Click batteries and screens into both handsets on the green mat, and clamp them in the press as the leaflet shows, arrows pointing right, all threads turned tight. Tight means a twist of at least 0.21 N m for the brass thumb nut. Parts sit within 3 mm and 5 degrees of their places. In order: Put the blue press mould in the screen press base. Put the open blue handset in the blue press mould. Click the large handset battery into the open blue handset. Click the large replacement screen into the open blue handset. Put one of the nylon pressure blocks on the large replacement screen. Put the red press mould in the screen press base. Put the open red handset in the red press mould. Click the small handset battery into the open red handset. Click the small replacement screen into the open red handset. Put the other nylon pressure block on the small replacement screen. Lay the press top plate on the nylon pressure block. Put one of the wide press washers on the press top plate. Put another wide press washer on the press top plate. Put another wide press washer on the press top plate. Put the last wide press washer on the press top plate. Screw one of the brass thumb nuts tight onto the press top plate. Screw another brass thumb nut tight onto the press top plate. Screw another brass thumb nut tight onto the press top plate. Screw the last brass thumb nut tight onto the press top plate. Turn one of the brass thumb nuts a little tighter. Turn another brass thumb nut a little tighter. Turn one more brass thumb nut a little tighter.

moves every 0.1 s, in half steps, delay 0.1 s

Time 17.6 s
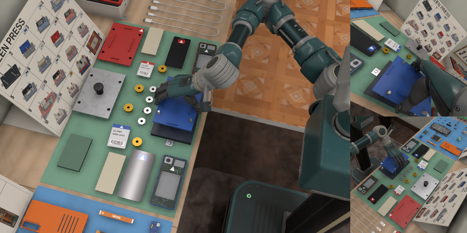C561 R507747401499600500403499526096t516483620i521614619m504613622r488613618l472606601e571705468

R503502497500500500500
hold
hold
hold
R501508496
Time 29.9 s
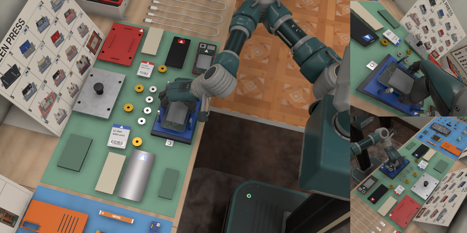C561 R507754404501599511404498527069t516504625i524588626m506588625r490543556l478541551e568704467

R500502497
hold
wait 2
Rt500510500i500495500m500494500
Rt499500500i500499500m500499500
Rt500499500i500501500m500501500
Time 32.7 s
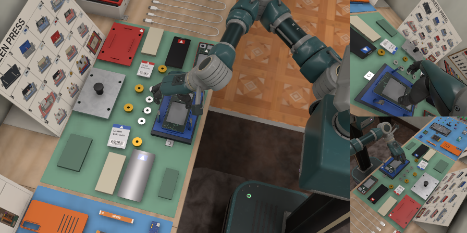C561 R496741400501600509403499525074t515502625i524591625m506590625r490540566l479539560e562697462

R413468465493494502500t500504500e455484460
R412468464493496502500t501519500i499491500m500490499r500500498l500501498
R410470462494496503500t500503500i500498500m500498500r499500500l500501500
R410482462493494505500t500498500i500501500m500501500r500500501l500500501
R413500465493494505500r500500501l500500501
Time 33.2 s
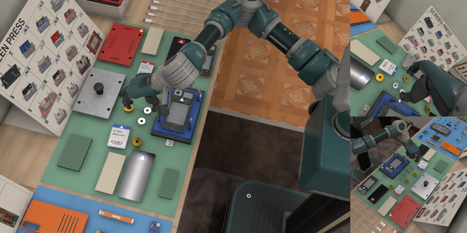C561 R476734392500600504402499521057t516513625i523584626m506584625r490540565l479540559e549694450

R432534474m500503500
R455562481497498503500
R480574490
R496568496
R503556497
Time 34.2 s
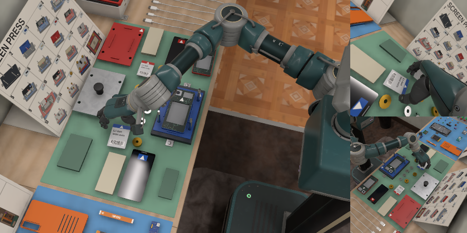C561 R462753387498600501402498519067t515506625i524588626m506588625r490540566l478539559e544705444

R503518497
R503536497
R503540497
R501526499500500500500
R501514499
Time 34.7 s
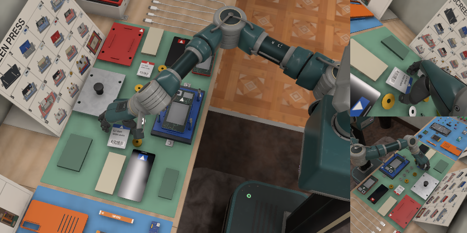C561 R463760387499600501402498519067t515506625i524588626m506588625r490540566l478539559e544708444

hold
hold
Rt500501500i500498500m500497500
Rt500504500i500496500m500495500
Ri500496500m500495500
Ri500496500m500495500
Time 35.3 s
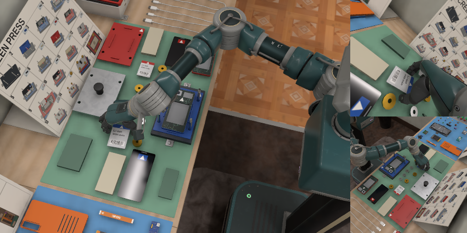C561 R463760387499600501402499519063t515506625i524585626m506584625r490540566l478539559e544708444

Ri500495500m500495500
Rm500495500
Rt500504500i500495500m500495500
Ri500495500m500495500
Ri500495500m500495500
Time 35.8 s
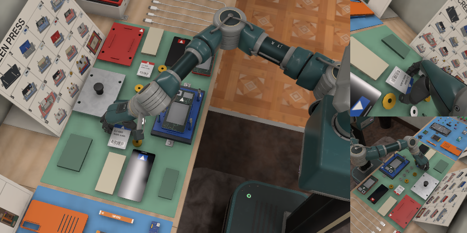C561 R463760387499600501402499519056t515507625i524578626m506577625r490540566l478539559e544708444

Rt500504500i500495500m500495500
Rt500501500i500499500m500499500
Rt500507500i500498499m500498499r500500499l500500499
Rt500513499i499495499m500495498r500500497l500500497
Rt501517499i499493499m500494498l501500497
Rt501516499r500500497
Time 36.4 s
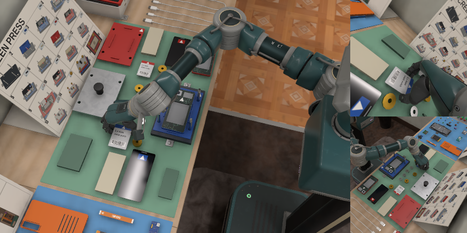C561 R463760387499600501402499519052t515508624i523576625m506575625r490540564l478540557e544708444

Rt501517499i500492499m500492499r500500497l501501498
Rl501501498
Rr500500497l500500498
Rm499493498r500500497l500500498
R503498497
R501486499i499493499r500501497l500501498
R500470497
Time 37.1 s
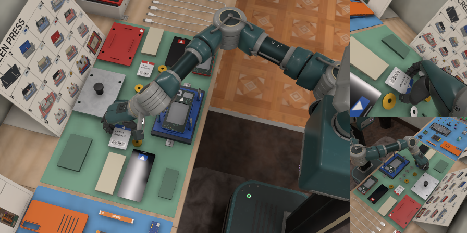C561 R463760387499600501402499519051t515508625i524575625m506574625r490540558l479540553e544708444

R500446497
R506430497r499501499l500501499
R523422504503500500500
R543426515507502498500
R568440526511504497500r500501499l500500499
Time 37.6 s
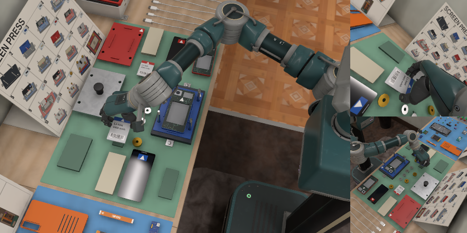C561 R465745388499600502402498519051t515508625i524575625m506574625r490542557l478542552e546699446

R587456532514504496500
R595466535515504495500
R597468536515506495500
R594468536515506495500
R594468536515506495500
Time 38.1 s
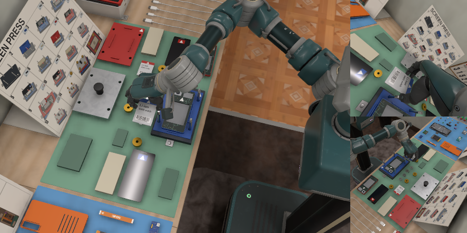C561 R490733398502599515403498523051t515508625i524575625m506574625r490543556l478542551e557692457

R595470535515506495500
R591484534515506495500
R561526522
R527570508
R506588500
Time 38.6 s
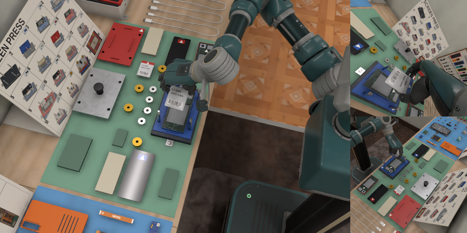C561 R507733406504597524404498527051t515508625i524575625m506574625r490543556l478542551e565691463

R503576497501500499500
R503558497
R504542496
R501522496
R500508497
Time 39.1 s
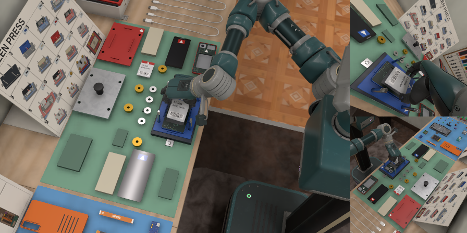C561 R508750406505597525404498527051t515508625i524575625m506574625r490543556l478542551e564698463

hold
hold
R499502501497496497500
R496508502494492495500
R496510502
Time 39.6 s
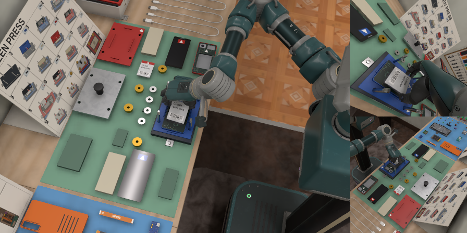C561 R507751406506597524403500525051t515508625i524575625m506574625r490543556l478542551e565699464

R499508499497496500500
R501506496
R501506496500500500500
R500504494
hold
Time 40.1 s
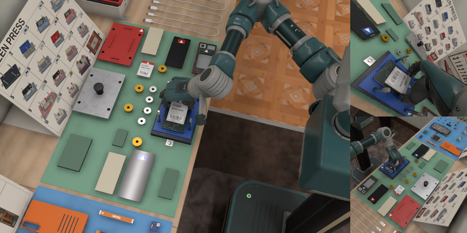C561 R507753406506597522403501523051t515508625i524575625m506574625r490543556l478542551e565700464

hold
R503498497
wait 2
Rt500513499i499494499m500495498
Rt500504500i500498500m500498500
Rt500499500i500501500m500501500
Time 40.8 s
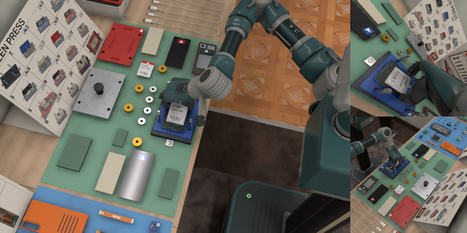C561 R506753406506597522403501523052t515508624i524575625m506574625r490543556l478542551e565700464

Rt500499500i500501500m500501500
Rt500498500i500502500m500502500
Rt500498500i500503500m500502500
Rt500495500i500507500m500507500r500499501l500499501
Rt500495500i500513500m500512500r500497503
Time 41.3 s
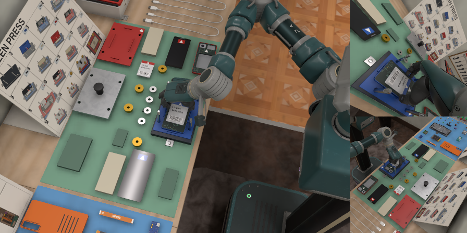C561 R507753406506597522403501523059t515505625i524578625m506578625r490542556l478542551e565700464

Rt500498500i500513500r500498506l501498505
Rt500502500i500507500l501499504
R503498497t500503500i500501500r500500503l501499506
R510490495499500501500t500503500i500498500r500500502
R517480491496500502500r500500502l500499504
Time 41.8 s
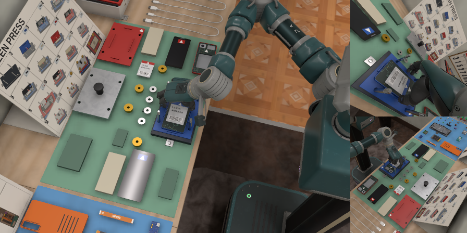C561 R507752406506597522403501523070t515504625i524589626m506588625r490540562l479539557e565700465

R528482484488502505500r500500502l500500502
R533492478482504505500r500500502
R536500478479504505500r500500502
R532500480479504505500r500500502
R526500483482504505500
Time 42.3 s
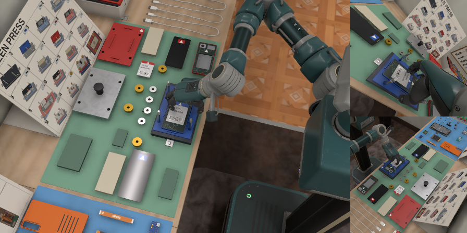C561 R514750401502600507403500525068t515505625i524588626m506588625r490540565l478539559e571701468

R521500486488502505500
R512500492
R505498494497500500500
hold
hold
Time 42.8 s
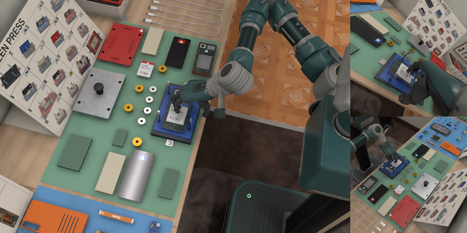C561 R517750399500600500404500526068t515505625i524588626m506588625r490540566l478539559e573703469

R501512499
R501522499
R501522499
R501516499
R501512499
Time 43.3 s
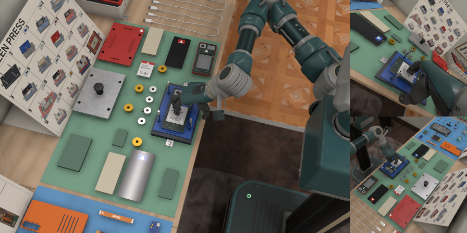C561 R517754399499600500404499526068t515505625i524588626m506588625r490540566l478539559e573705470

R501514499
R501520499
R503524497
R504528498i500501500
R504530498i500502500m501502501
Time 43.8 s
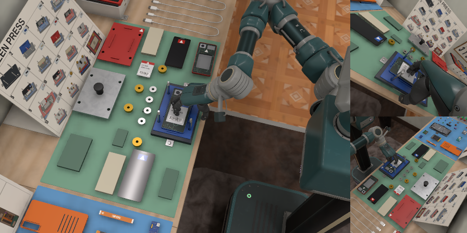C561 R516755399496600501404496526067t515505625i524587625m506587624r490540566l478539559e573706470

hold
Rm501503502
hold
Ri500502500
R501526499
R504514498m501504503
R504498498i500503501
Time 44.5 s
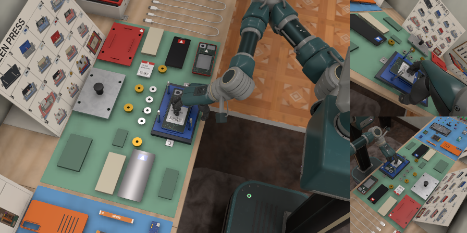C561 R516755399495600501404495526067t515505625i524588625m506587624r490540566l478539559e573706470

R506478497e501478499
R506460497i500499500e506468503
R507452495m500500499e504470498
R507460495m499498499
R506478497m499498499
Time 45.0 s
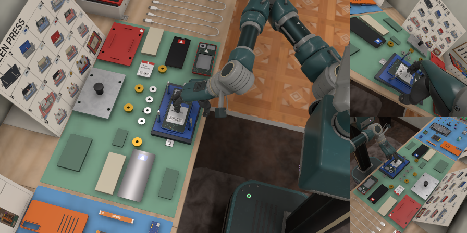C561 R518747399500600501404499526069t515505625i524589625m507590626r490540566l478539559e574700469

hold
Rm500499499
hold
R500496497t500497500i500503500m500503500
R497476492t500493500i500507500m500507500
R489456482t500493500i500507500m500507500
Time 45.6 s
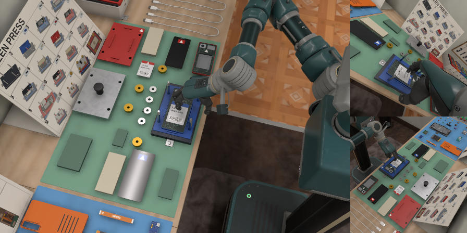C561 R518745399500600500404500526071t515504625i524590625m506590625r490540566l478539559e573699469

R472456459501500499500
R454470437
R441492420500500497500
R436510413
R436520413500500497500
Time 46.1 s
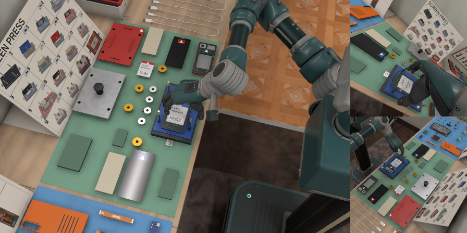C561 R505739383502600500404502526083t515498625i524596625m506596625r490540566l478539559e555694455

R437522414
R437522414499500499500
R437522414
R437522414499500499500
R439522418
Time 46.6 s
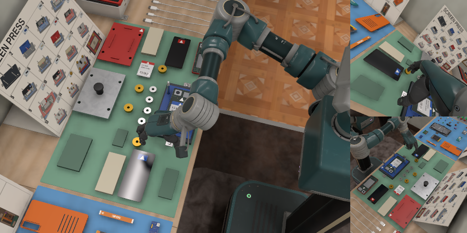C561 R491744363504600500404504526083t515498625i524596625m506596625r490540566l478539559e538696434

R447522428500500500500
R456522441
R469524456
R480524471499500501500
R491514486
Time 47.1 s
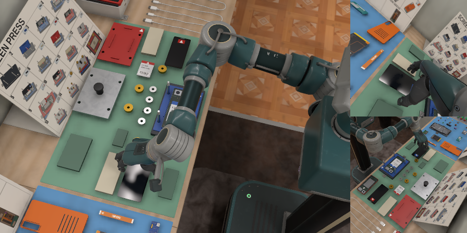C561 R478751347506600500404506526083t515498625i524596625m506596625r490540566l478539559e532699419

R498504496
R501500499500500500500
hold
hold
R503514497
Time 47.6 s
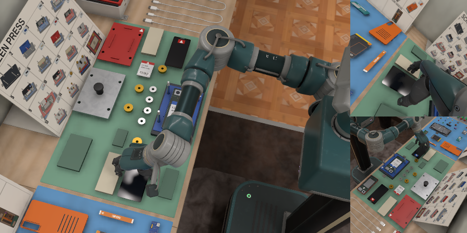C561 R478751347506600499404506526083t515498625i524596625m506596625r490540566l478539559e531700418

R504530498
R503532500
R500524500
R501512499
hold
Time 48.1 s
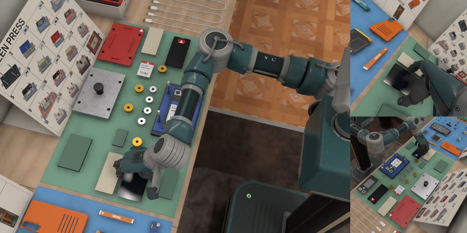C561 R478757347506600499404506526083t515498625i524596625m506596625r490540566l478539559e531703418

R497498500
R492498500
R489500501
R490500502
R489500503
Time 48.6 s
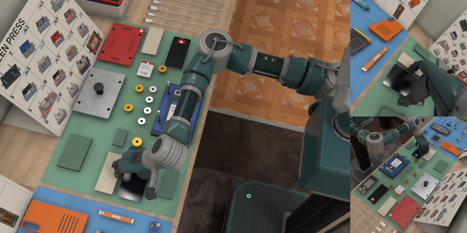C561 R476757347506600499404506526083t515498625i524595625m506595625r490540566l478539559e531703418

R489500503
R489500501
R489500501
R489500501
R490500502
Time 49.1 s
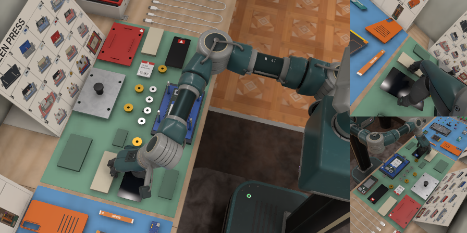C561 R473757348506600499404506526083t515498625i524595625m506595625r490540566l478539559e531703417

hold
R500500500i500501500m500501500
R509500502
R514500505
R519498506
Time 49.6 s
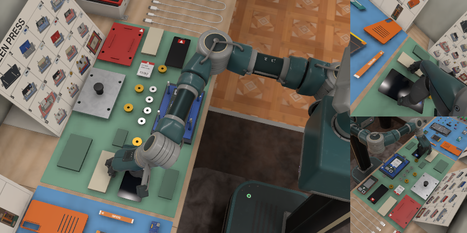C561 R473758349506600499404506526083t515498625i524596625m506596625r490540566l478539559e531703419

R519498506
R519500506
R517500508
hold
R506498500
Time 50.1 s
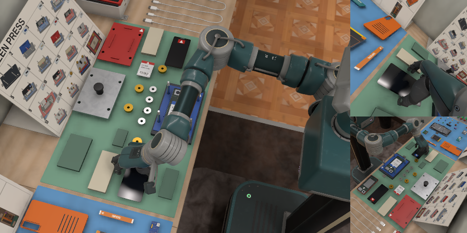C561 R477758351505600499404505526083t515498625i524596625m506596625r490540566l478539559e532703422

hold
hold
R501504496502500507500
R501506496502500513500
R503508497502498510500
R501506499
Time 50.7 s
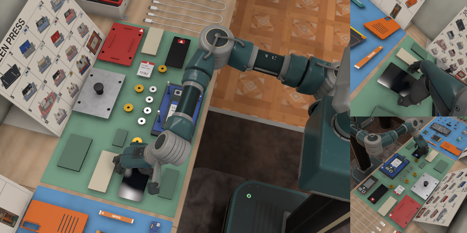C561 R477758351500600500404500526083t515498625i524596625m506596625r490540566l478539559e532703422

R501506499
R501506499
R501508499
R501506499
R501504499
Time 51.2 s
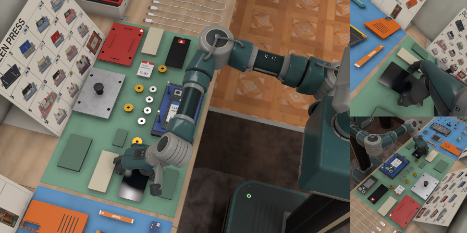C561 R477760351500600500403500526083t515498625i524596625m506596625r490540566l478539559e532704422

hold
hold
Rt500504500i500495500m500495500
hold
Rt500504500i500495500
Rt500504500i500495500m500494500
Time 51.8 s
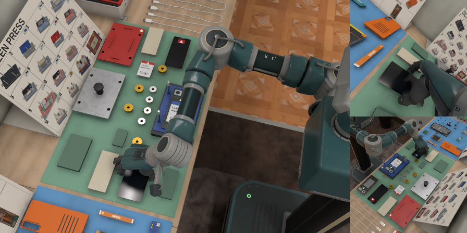C561 R477760351499600501403499526076t515502625i524591625m506594625r490540566l478539559e532704422

Rt500504500i500495500
Rt500504500i500495500
Rt500504500i500495500m500495501
Rt500499500i500499500m500495501
hold
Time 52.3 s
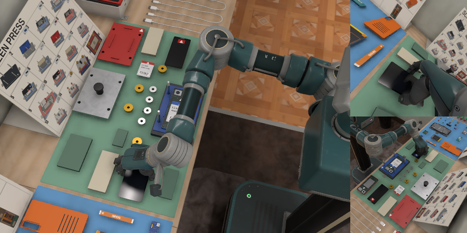C561 R477760351499600501403499526071t515503624i524587625m506590625r490540566l478539559e532704422

Ri500501500m500495500
hold
Rm500495500
Rm500495500
hold
Rm500495500
Rm500495500
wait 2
Rt500504500i500498500m500498500
Rt500508500i500496500m500496499r500501498l501500498
Rt500511500i499494500m500495499r500500497
Rm500494499l501500497
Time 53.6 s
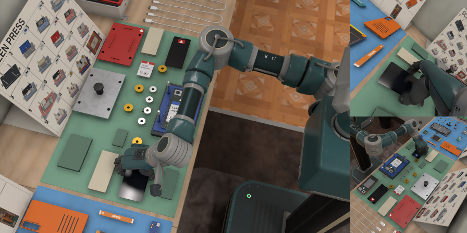C561 R477760351499600501403499526068t515505624i524587625m506587625r490541564l479539558e532704422

Rt500510500i499493500m500493500r500500497
Ri500493500r500500497l501500498
Rm500493500l501500498
Ri500494500r500500497l500500498
hold
R503494497t501510500r500501497l500500498
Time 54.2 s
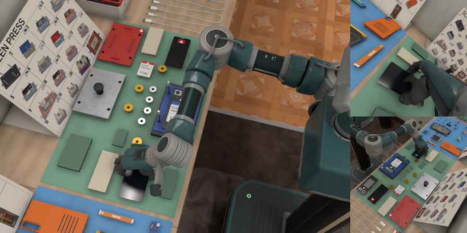C561 R477760351499600501403499526067t515505624i524586625m506587625r490540560l479539554e532704422

R503480497
R501454499r500501498l500501498
R500430500
R506414505
R512408516t500511500r499501499l500501499
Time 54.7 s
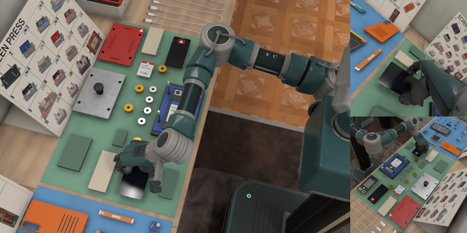C561 R477748351500600500403500526067t515504624i524586625m506586625r490541557l478540552e533697423

R526424540503500500500
R545456570504502498500
R557484589504500498500r500501499l500501499
R560492597504500498500
R562494596507500498500
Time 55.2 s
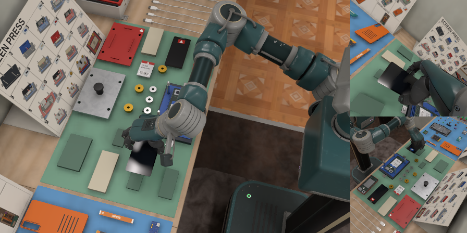C561 R486737367500600503403499526067t515504624i524586625m506586625r490542556l478542551e543691440

R560492595
R560494595506500497500
R560492595506500497500
R557502589506500497500
R551518578504500498500
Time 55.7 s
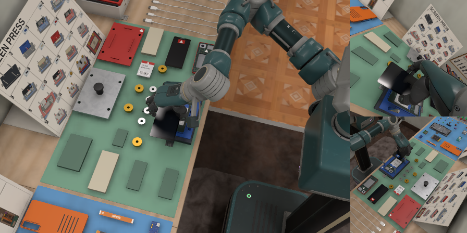C561 R502735392501600507403499526067t515504624i524586625m506586625r490542556l478542551e562691461

R537540555504500498500
R518560525
R504566501
R501558496
R501536499
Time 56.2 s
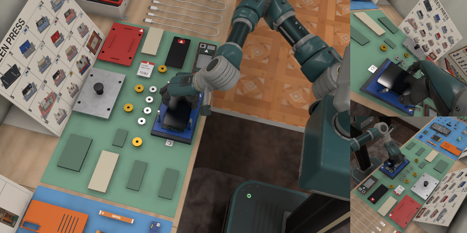C561 R508749402502600509403499526067t515504624i524586625m506586625r490542556l478542551e568699466

R501514499
hold
hold
R497502503500502500500
R495506509
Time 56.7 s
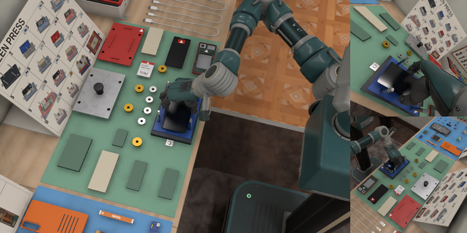C561 R508751403502600509404499526067t515504624i524586625m506586625r490542556l478542551e568700466

R496508510501502501500
R499506504501502501500
R501506501
R501506499
R501506499
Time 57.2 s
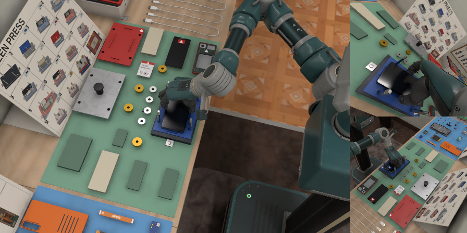C561 R507753404502600510404499528067t515504624i524586625m506586625r490542556l478542551e569701467

hold
hold
hold
Rt500506500i500497500m500497500
Rt500501500i500499500m500499500
Rt500499500i500501500m500501500
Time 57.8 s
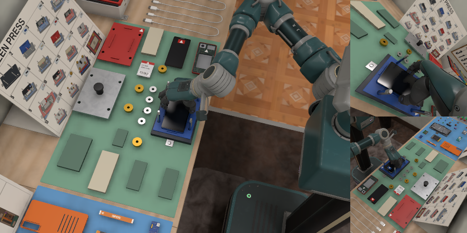C561 R507754404502600510404499528068t515503624i524586625m507586625r490542556l478542551e569702467

Rt500499500i500502500m500502500
Rt500498500i500503500m500503500
Rt500497500i500503500m500503500
Rt500495500i500508500m500507500r500500503l501498503
Rt500497500r500499504l500499503
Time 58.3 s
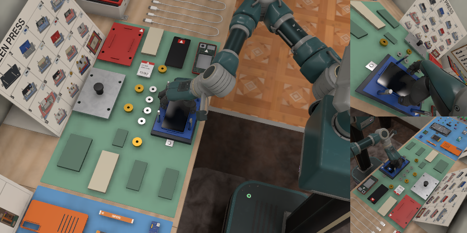C561 R507754404502600510404499528076t515500624i524591625m507591625r490542556l478542551e569702467

Rr500498507l501498506
Ri500501500l500500504
R506494497r500500504
R514484494497500500500r500500502l500500502
R529480491494498500500r500500502
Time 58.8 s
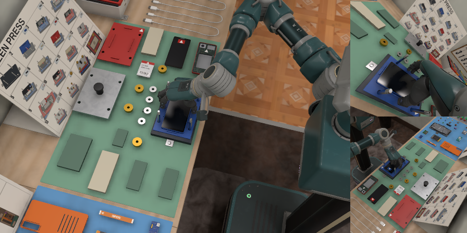C561 R508752404501600508404499528082t515498624i524595625m507595625r490541564l478540557e570701467

R548484489490498502500r500500502
R553492489489498503500r500500502l500500501
R548496489490498502500
R532498491494498500500
R515500492l501499501
